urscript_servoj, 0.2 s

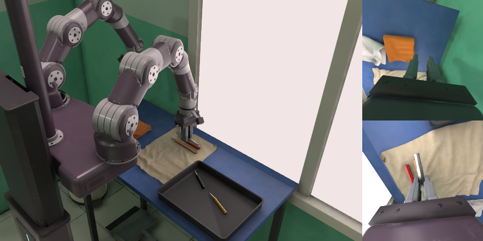R joints -15 52 27 74 -1 27 -71, 488 -75 76, 0 -1 -100, -100 5 0, 14. L joints 7 43 18 86 0 28 -96, 515 245 163, 8 1 -100, 100 1 8, 25. Torso joints 808. Base. Camera -444 -913 1041, 60 56 -58, 69 -72 1
servoj([-0.2652, 0.9074, 0.4718, 1.2879, -0.0189, 0.4785, -1.2435]) # right
rq_move(217) # right
servoj([0.1209, 0.7423, 0.3194, 1.5084, -0.0024, 0.4925, -1.6779]) # left
rq_move(187) # left
set_torso([0.808])
set_base([0.000, 0.000, 0.0000])

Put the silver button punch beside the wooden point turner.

servoj([-0.2977, 1.0451, 0.4134, 1.1457, -0.0041, 0.5321, -1.2590]) # right
rq_move(235) # right
servoj([0.1208, 0.7423, 0.3193, 1.5083, -0.0013, 0.4933, -1.6787]) # left
